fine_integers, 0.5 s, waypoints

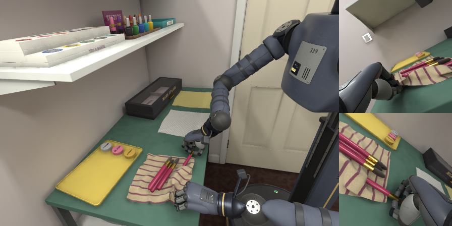R 488 20 461, 0 0 -100, 88 -47 0, 1, tips 18 34 106, 19 56 108, 7 45 63, -10 42 56, -22 42 51. L 538 250 487, 58 -31 -75, -77 11 -63, 0, tips 14 -41 125, 21 -46 124, 4 -48 126, -13 -47 122, -27 -49 109. Base. Camera 524 623 1021, 8 -86 -50, -100 -6 -6
48808,2031,46086,26892,16216,18,124,1774,3440,10591,1854,5614,10789,665,4514,6267,-973,4238,5605,-2196,4190,5085,53841,25043,48737,-16903,21126,-9298,0,1405,-4080,12481,2146,-4637,12426,397,-4815,12637,-1290,-4723,12161,-2709,-4918,10939,0,0,0

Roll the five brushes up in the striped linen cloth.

47474,-938,46086,26892,16225,11,0,1859,4201,10209,1984,4995,10494,665,4438,6307,-981,4255,5582,-2135,4113,5139,53855,25048,48729,-16904,21125,-9295,0,1780,-6641,11362,1924,-3438,11855,480,-4007,12203,-1290,-4716,12161,-2706,-4957,10941,-2,6,1
